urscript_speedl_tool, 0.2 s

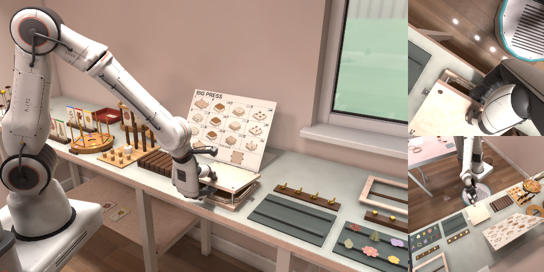R 15 586 961, 52 47 72, -30 88 -36, 8, tips 21 51 177, 35 79 179, 10 81 179, -14 60 82, -31 58 74. Base. Camera 664, -1 39 92, 100 2 0

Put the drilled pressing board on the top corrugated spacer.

speedl(in_tool([0.001, 0.001, -0.003, -0.08, -0.01, 0.01]), a=5)
rq_move(242)
set_thumb([-0.005, -0.027, 0.002])
set_index([0.009, 0.035, 0.010])
set_middle([0.000, 0.019, 0.010])
set_ring([0.000, 0.006, -0.006])
set_little([-0.003, 0.005, -0.002])
set_base([0.000, 0.000, 0.00])
